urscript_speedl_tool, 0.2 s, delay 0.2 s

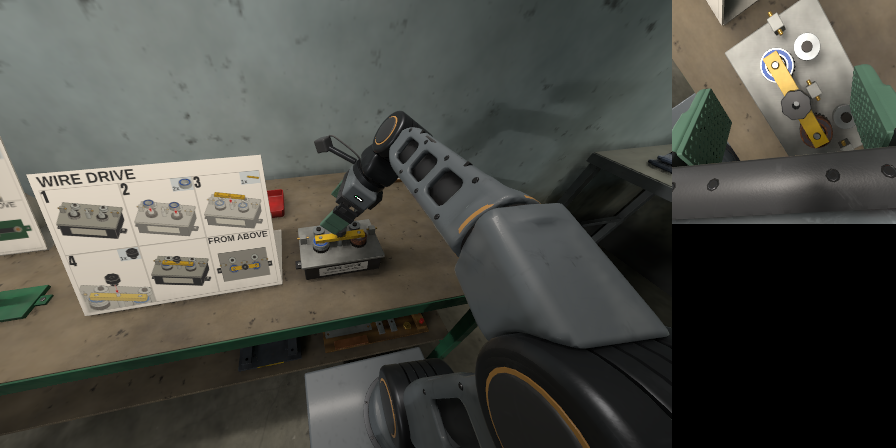R 1 306 369, -56 82 11, 20 0 98, 94. Base. Camera 483, 0 69 73, 100 0 0

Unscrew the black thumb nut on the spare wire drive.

speedl(in_tool([-0.026, 0.010, 0.025, -0.32, -0.51, 0.61]), a=5)
rq_move(109)
set_base([0.000, 0.000, 0.00])
